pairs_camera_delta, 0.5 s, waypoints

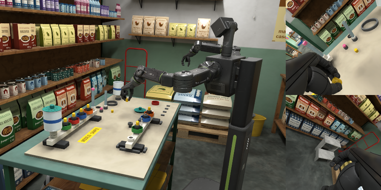R 380 -267 2202, -5 96 28, -65 -24 72, 43, tips 12 12 104, 20 67 105, 6 67 106, -8 33 56, -18 33 50. L -96 24 1507, -6 96 28, 95 14 -28, 8, tips 13 -28 104, 20 -47 105, 6 -50 105, -8 -35 47, -18 -35 43. Base. Camera 598, 5 -96 -28

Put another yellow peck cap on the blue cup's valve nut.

R: position x=+0 y=+0 z=+0 rotation rx=+0.1 ry=+0.1 rz=+0.1 grip=-1 thumb thumb_x=+0 thumb_y=-1 thumb_z=+0 index index_x=+0 index_y=+0 index_z=+0 middle middle_x=+0 middle_y=+0 middle_z=+0 ring ring_x=+0 ring_y=+0 ring_z=+0 little little_x=+0 little_y=+0 little_z=+0 | L: position x=+95 y=+27 z=-96 rotation rx=-0.6 ry=+8.8 rz=+2.2 grip=-8 thumb thumb_x=+1 thumb_y=-12 thumb_z=-4 index index_x=+0 index_y=+6 index_z=-2 middle middle_x=-1 middle_y=+7 middle_z=-3 ring ring_x=+0 ring_y=+0 ring_z=+0 little little_x=+0 little_y=+0 little_z=+0 | base forward=+0 left=+0 turn_left=+0.0
